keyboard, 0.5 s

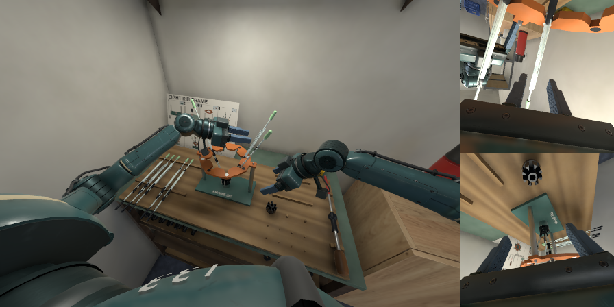R 139 407 342, -47 82 33, -56 1 -83, 96. L 57 299 450, 96 25 8, -8 -1 100, 36. Base. Head 19 40. Camera 1342, 0 64 77, 100 0 0

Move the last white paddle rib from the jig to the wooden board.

L> d26 f8
